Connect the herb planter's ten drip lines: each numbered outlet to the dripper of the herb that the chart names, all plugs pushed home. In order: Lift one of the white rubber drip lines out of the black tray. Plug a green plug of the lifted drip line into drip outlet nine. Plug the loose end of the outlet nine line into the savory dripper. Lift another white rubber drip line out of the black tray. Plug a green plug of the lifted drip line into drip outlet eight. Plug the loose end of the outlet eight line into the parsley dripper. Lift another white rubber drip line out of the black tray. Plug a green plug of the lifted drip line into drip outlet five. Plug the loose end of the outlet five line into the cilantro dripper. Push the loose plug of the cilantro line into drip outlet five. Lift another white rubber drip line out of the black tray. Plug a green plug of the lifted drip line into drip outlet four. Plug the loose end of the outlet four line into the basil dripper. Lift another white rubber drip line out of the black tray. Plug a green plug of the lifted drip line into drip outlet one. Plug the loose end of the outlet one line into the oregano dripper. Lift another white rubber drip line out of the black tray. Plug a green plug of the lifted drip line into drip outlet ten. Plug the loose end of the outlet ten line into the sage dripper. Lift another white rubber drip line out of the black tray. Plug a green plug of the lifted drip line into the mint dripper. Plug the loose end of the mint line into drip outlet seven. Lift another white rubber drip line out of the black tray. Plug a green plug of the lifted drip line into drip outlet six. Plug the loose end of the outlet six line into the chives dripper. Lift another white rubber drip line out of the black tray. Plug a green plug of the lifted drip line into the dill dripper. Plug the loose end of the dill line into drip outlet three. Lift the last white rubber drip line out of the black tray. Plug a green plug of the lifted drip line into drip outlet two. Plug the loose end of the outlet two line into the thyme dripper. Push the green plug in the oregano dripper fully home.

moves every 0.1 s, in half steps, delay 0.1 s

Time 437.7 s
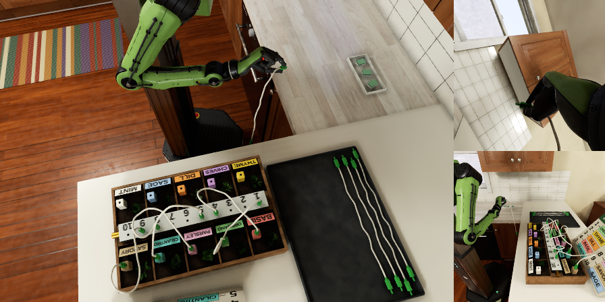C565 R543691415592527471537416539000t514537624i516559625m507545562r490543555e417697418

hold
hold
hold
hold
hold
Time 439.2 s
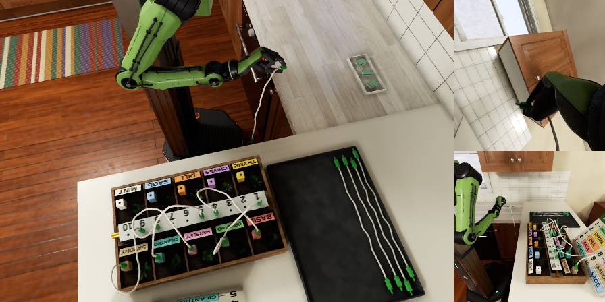C565 R543691415592527471537416539000t514537624i516559625m507545562r490543555e417697418

hold
hold
hold
hold
hold
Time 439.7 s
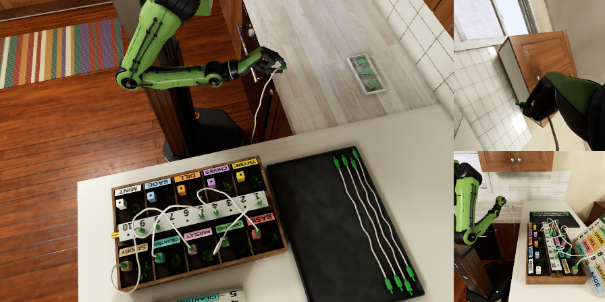C565 R543691415592527471537416539000t514537624i516559625m507545562r490543555e417697418

hold
hold
hold
hold
hold
hold
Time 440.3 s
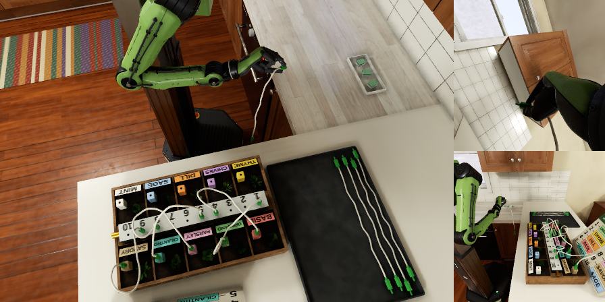C565 R543691415592527471537416539000t514537624i516559625m507545562r490543555e417697418

hold
hold
B500500498
B500500490
Rt502516494 B500500479
R498500500 B500500467
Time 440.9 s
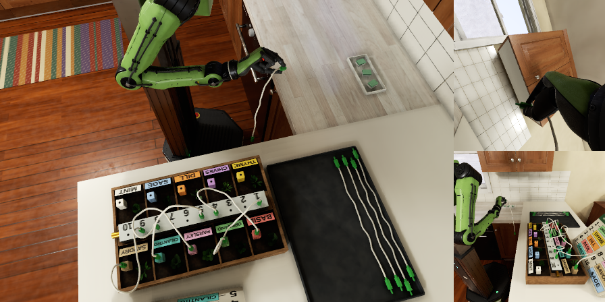C565 R542691413591527469538416538000t515537624i516559625m507545562r490543555e415697419

B500500457
B500500448
B500500440
B500500434
B500500428
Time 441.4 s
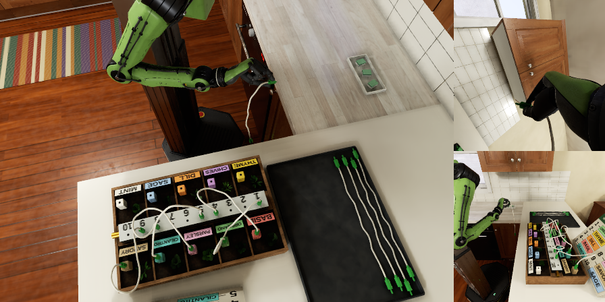C565 R529691397583527451545416530000t515537624i516559625m507545562r490543555e406697428

B500500423
B500500419
B500500418
B500500418
B500500419
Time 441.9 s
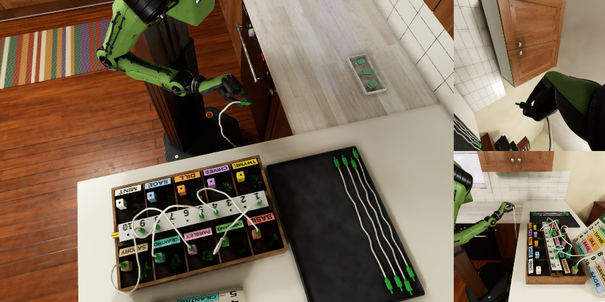C565 R505691379565527429552416516000t515537624i516559625m507545562r490543555e397697444

B500500421
B500500425
B500500431
B500500438
B500500446
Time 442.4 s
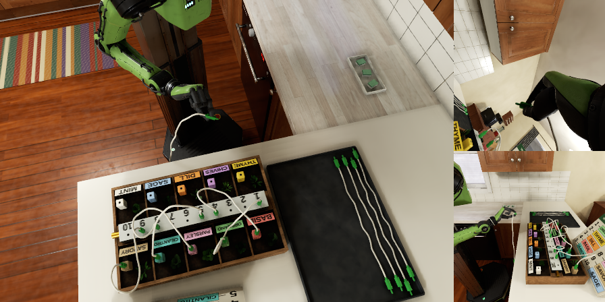C565 R480691369545527415554416502000t515537624i516559625m507545562r490543555e392697460

B500500454
B500500464
B500500475
B500500485
hold
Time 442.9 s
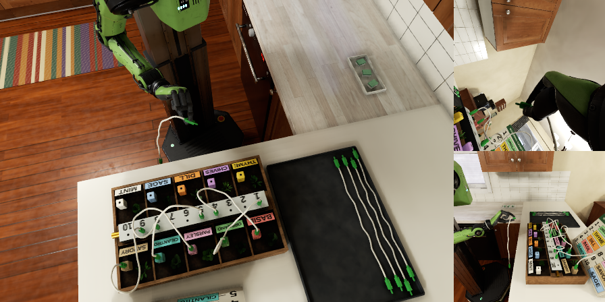C565 R468691367534527410554416495000t515537624i516559625m507545562r490543555e392697468

hold
hold
B500500500
hold
hold
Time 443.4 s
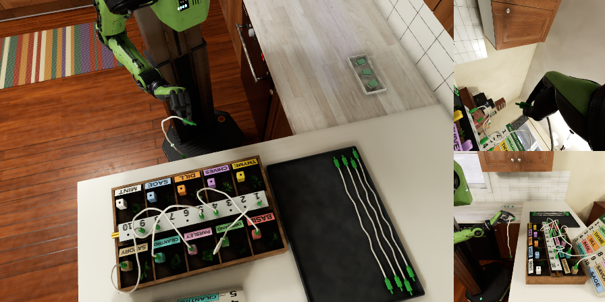C565 R467691367534527410554416495000t515537624i516559625m507545562r490543555e392697468

hold
hold
hold
hold
hold
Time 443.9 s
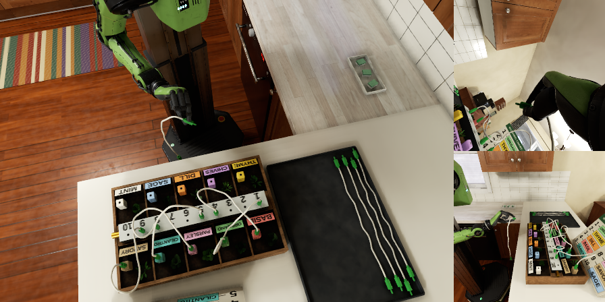C565 R467691367534527410554416495000t515537624i516559625m507545562r490543555e392697468

hold
hold
hold
R500510496498496512500
R500522492497490522500
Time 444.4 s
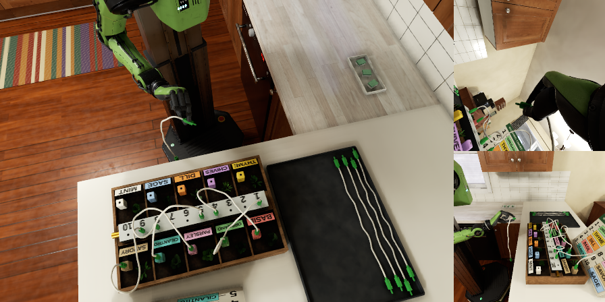C565 R467692367534528410557418496000t515537624i516559625m507545562r490543555e390697467

R498528488495486528500
R496530484493486532500
R494530482491488534500
R492528480491490534500
R492528478493490534500
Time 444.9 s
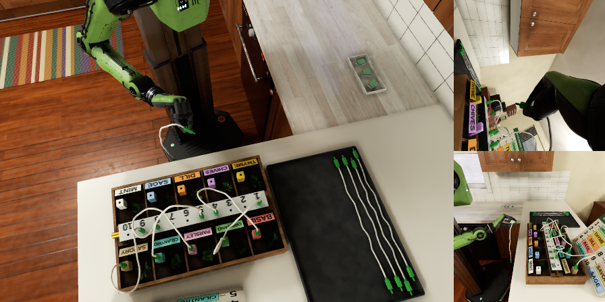C565 R466700363535532412578437508000t515537624i516559625m507545562r490543555e376694451

R487526474491490534500
R485526470491492534500
R483524466489494534500
R481520462489494534500
R479518456489496534500
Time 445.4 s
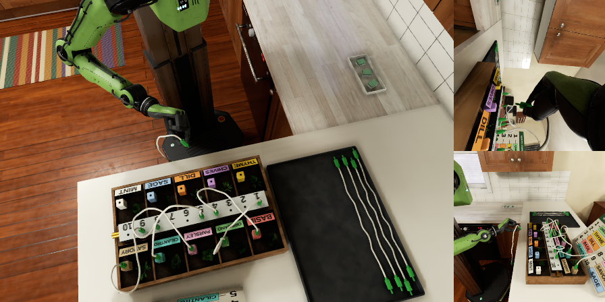C565 R462706355531535412592466519000t515537624i516559625m507545562r490543555e365687434

R477516451489500534500
R473512445487502534500
R471508437487504534500
R466504429487510532500
R464500421489516530500
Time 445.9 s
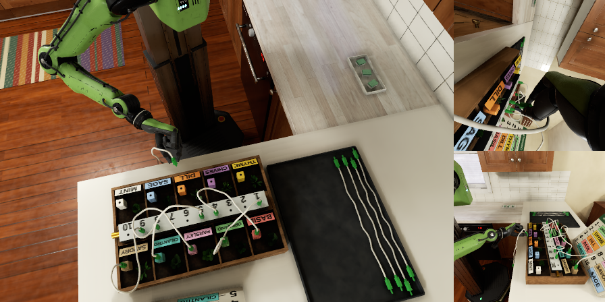C565 R453709339518533407598497518000t515537624i516559625m507545562r490543555e361680418

R460496415493524524500
R464496417498530514500t502518493
R470496425502534504500
R479498438506534496500
R485498448510534488500
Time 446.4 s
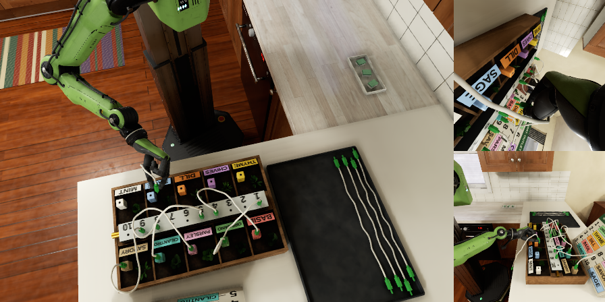C565 R443708318490533406599508492000t515537624i516559625m507545562r490543555e367684410

R489498456512532484500
R491498460514530482500
R493498466514528482500
R491496468514528482500
R487496470514528482500
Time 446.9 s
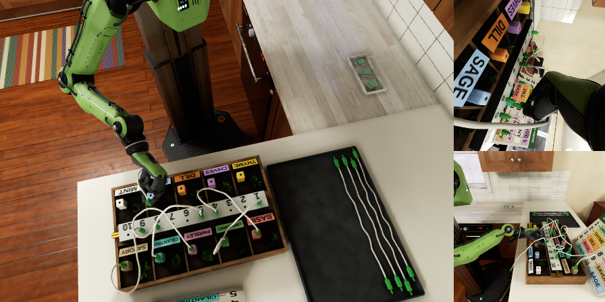C565 R439708309472547416594495466000t515537624i516559625m507545562r490543555e376692406

R483496470514528482500
R475496471514530486500
R469494469514532490500
R461496469514532494500
R457498469514534496500
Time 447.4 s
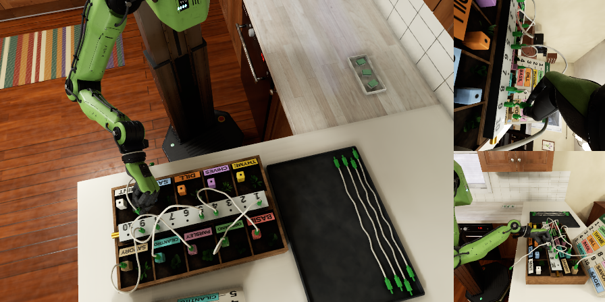C565 R431708301457560433579490440000t516537624i516559625m507545562r490543555e382693399

R453504465514534498500
R453512461514532498500
R463526459512524500500
R475536459510516500500
R489534466506508500500
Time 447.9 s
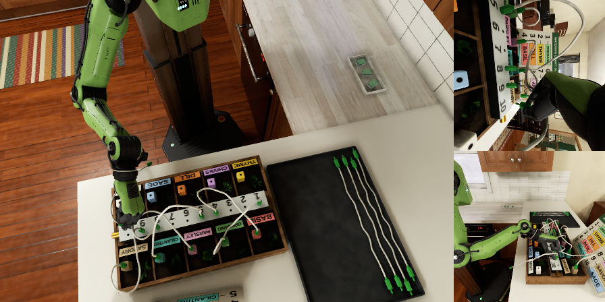C565 R420714292444568453562497422000t516537624i516559625m507545562r490543555e389693391

R499526478504502498500
R502514490
hold
hold
hold
hold
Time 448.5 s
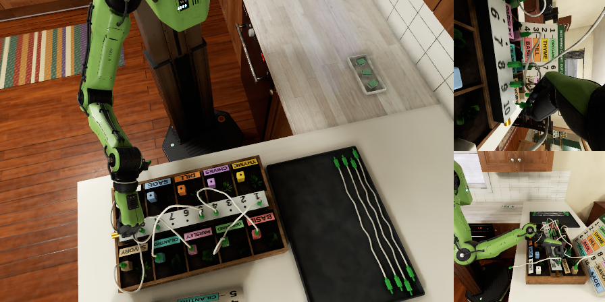C565 R420718289444570454561497421000t516537624i516559625m507545562r490543555e392694390

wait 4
R498500500
hold
R498500498
hold
hold
R502502498
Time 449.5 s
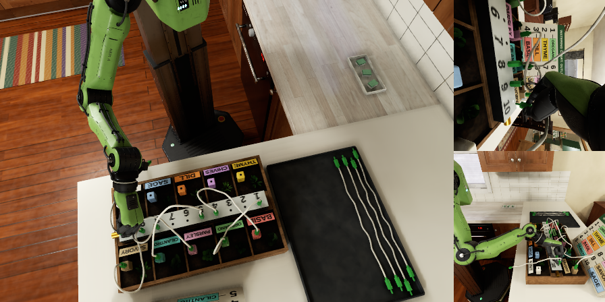C565 R420718289444569454561497421000t516537624i516559625m507545562r490543555e392694390

R504502496
R504502496
hold
hold
hold
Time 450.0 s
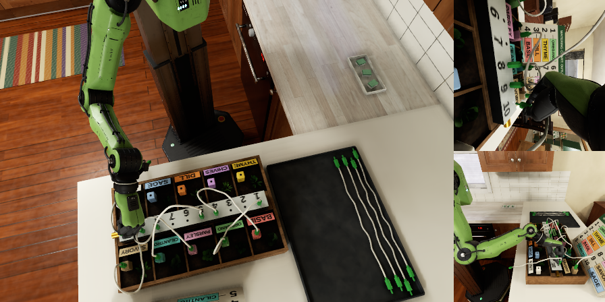C565 R420718289445570454561497421000t516537624i516559625m507545562r490543555e393694390

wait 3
R500502500
R500504500
R500506500
R498508500
R498510500
R500510500
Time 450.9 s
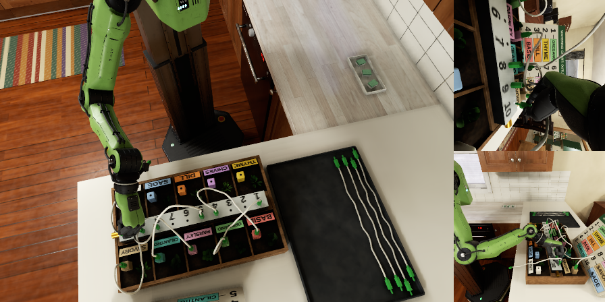C565 R420719289445570454561497421000t516537624i516559625m507545562r490543555e393695390

R504508502502498502500
R506506502
R506506502504502502500
R504506500506506498500
R502506498508512494500
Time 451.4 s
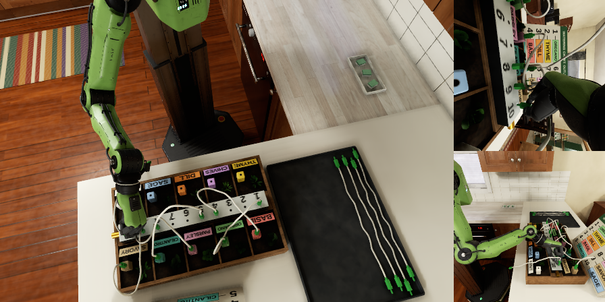C565 R422720289445571456561499421000t515537624i516560625m507545562r490543555e395695390

R500504498508514492500
hold
R500504498502504498500
hold
hold
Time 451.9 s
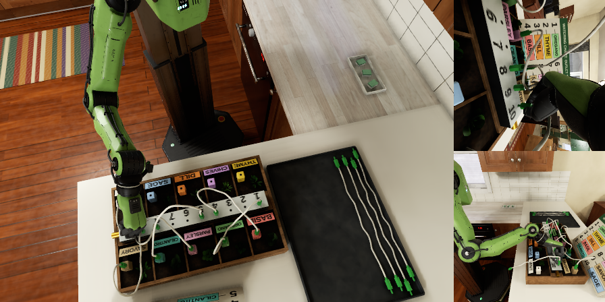C565 R422721289445575462555498417000t514537624i516560625m507545562r490543555e397695388

hold
hold
hold
R498506502t504525489i505475489r500500501
Rt504528487i506472486
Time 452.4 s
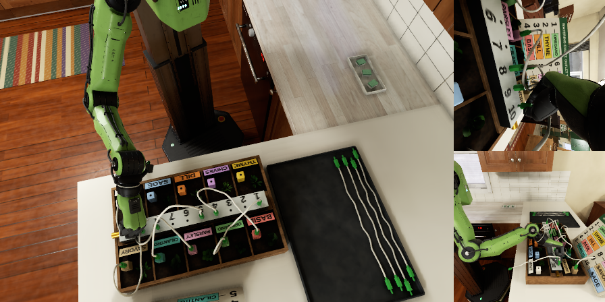C565 R422721289445575462555498417000t514537624i516560625m507545562r490543555e397695389

R496510502t504529487i506471486
R496514502
R496518502
R496520502t504529486r500500499
hold
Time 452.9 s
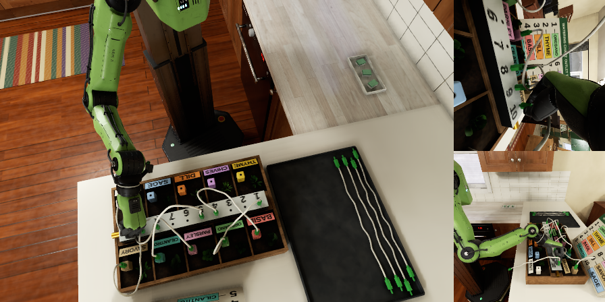C565 R422722289446575462556497417000t514538624i516560625m507545562r490543556e396695389

hold
hold
hold
hold
hold
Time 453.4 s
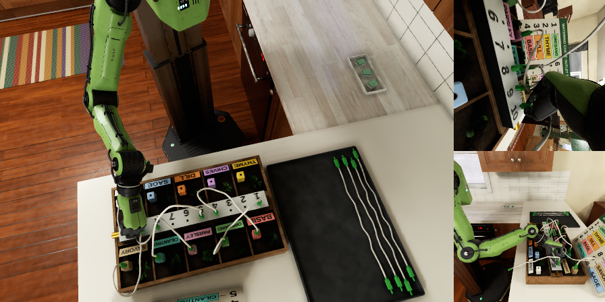C565 R422722290446575461556497417000t514539624i516560625m507545562r490543555e396696389

hold
hold
R494514502504500502500
R494520502
R492524502
R492528504
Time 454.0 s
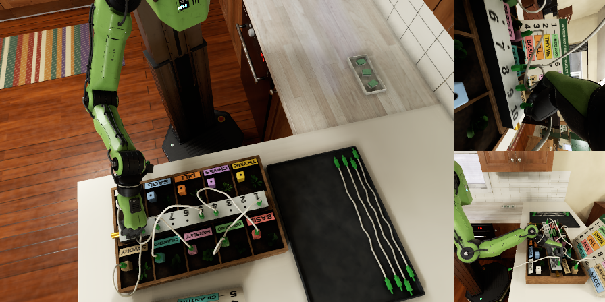C565 R422722290447575461556497417000t513539623i515560625m507545562r490543555e396696389

R490530502
R488530502
R486530502
R488528502
R492520500
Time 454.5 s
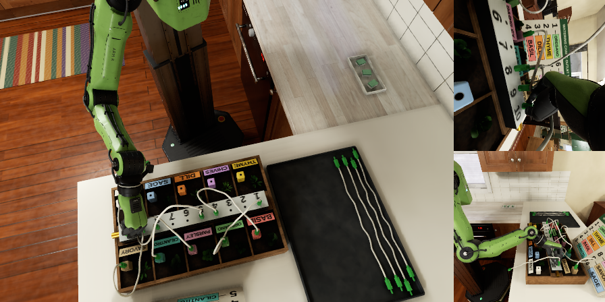C565 R422724290447575461556496417000t511540623i515561625m507545562r490543555e396696390

R494508500
R496496498
R496496498
R496496500
hold
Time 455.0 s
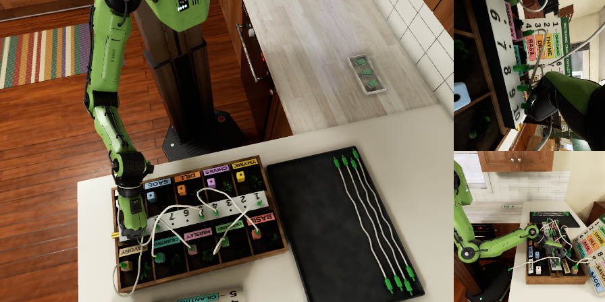C565 R422723290446575462556498417000t513539623i515560625m507545562r490543555e397696389

hold
hold
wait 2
Rt505525489i505473488m500500501r500500501
Rt503510496i502486495m500498503r500499505
Rt502493500i500502499m499498509r500498508
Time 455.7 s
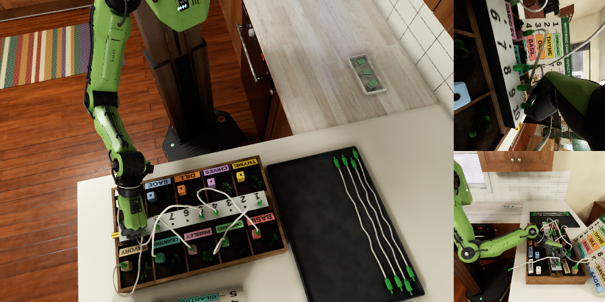C565 R422723290446575462556498417000t513539623i516560625m507545563r490543556e397696389

Rt501487501i499508500m499499506r500499507
Rt501486501i499509500m500500504r500499506
Rt500490501i499508501m500500502
Rt500496500i500506500m500500502
Rt501500500m500500502
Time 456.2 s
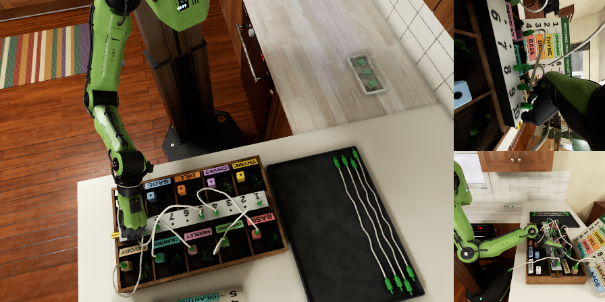C565 R422723290446575462556499417016t515524624i515569625m506543570r490541565e396696389

Rt500501500m500500502
R500500498m500500502
R506492502m500500502
R516476508i500501501
R524460521i500500501
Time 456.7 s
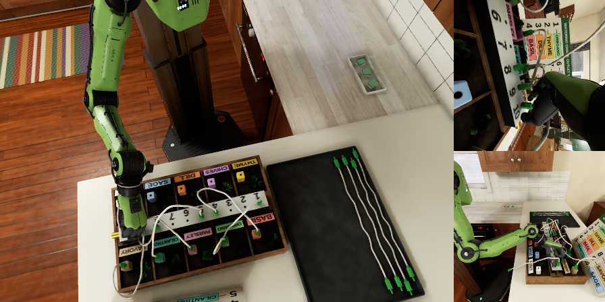C565 R422722291446575463556499417017t515525624i515571625m506543573r490541566e397696389

R531448539
R529450561502500500500i500498500
R522462582502498498500
R514474592502498498500
R510480596504498498500i500498499
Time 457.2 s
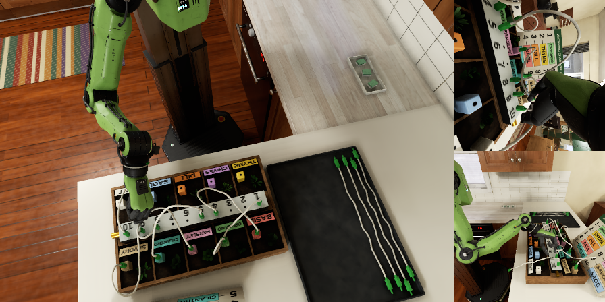C565 R429711305447576462557499418016t515525624i515570626m506543574r490541566e392697395

R510482590504498498500
R510484582504498498500i500499500
R510486568504500498500
R507490554504500498500
R503494536
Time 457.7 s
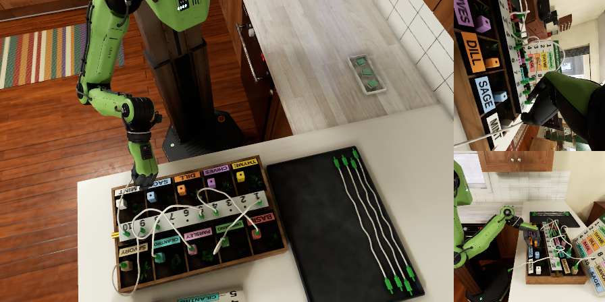C565 R431707326449578464558500419015t515525624i515568626m506543574r490541566e387698402

hold
R502500504
R502502500500500500500
hold
hold
